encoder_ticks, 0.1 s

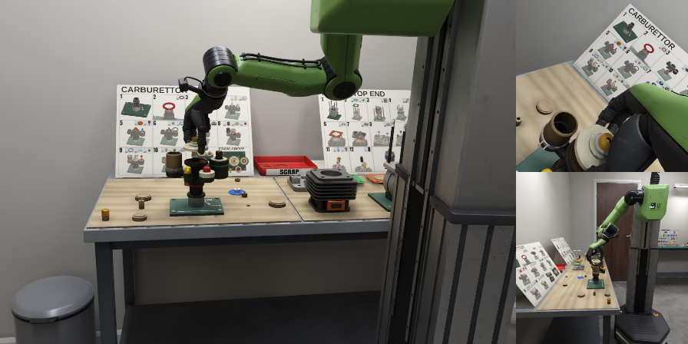R joints -19 41 125 -94 82, 344 -394 162, 0 -2 -100, 43 -90 2, 49, tips 15 16 125, 24 79 125, 6 80 125, -10 42 56. Torso joints 813. Base. Camera 220 719 414, -2 -96 -27, -100 1 4
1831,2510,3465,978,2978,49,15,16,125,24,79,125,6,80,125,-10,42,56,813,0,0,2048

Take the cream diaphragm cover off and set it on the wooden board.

1819,2519,3474,975,2991,34,19,55,112,21,57,121,5,62,120,-10,42,57,813,0,0,2048
